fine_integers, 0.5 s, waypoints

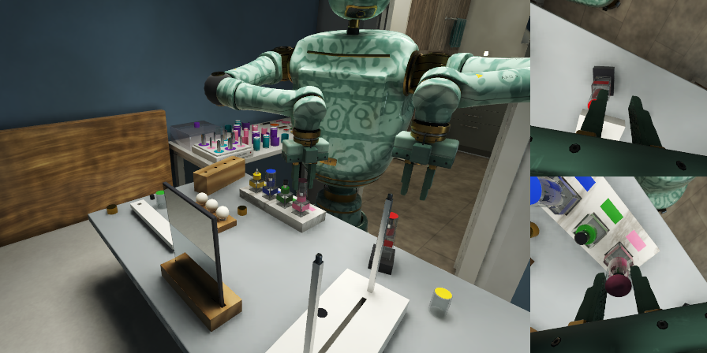R 382 31 919, -1 0 -100, -76 65 0, 30. L 380 299 979, 1 0 -100, 1 100 0, 28. Base. Camera 1063 380 1275, -75 -52 -41, -58 82 2
38180,3086,91855,13057,-28486,-16,3033,37985,29919,97914,112,31346,14,2770,0,0,0

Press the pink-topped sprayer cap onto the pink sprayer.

38180,3077,90605,13055,-28489,-15,0,37986,29909,97910,112,31347,16,2770,3,-13,1
